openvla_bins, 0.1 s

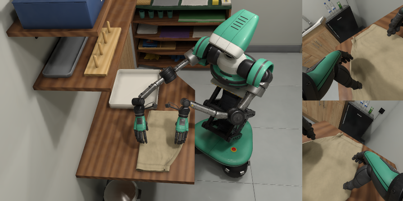R -31 217 1886, 23 71 67, -11 70 -71, 86, tips 15 -4 124, 21 97 126, 4 97 125, -12 98 122, -27 97 106. L 160 220 1870, -9 70 71, 10 -70 71, 86, tips 15 4 124, 21 -97 125, 4 -97 126, -12 -97 122, -27 -95 107. Base. Camera 1552, -7 -70 -71

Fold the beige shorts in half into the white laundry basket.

128 130 130 128 128 128 228 128 128 128 128 128 128 128 128 128 128 128 128 128 128 128 128 130 130 128 128 128 229 128 128 128 128 128 128 128 128 128 128 128 128 128 128 128 128 128 128
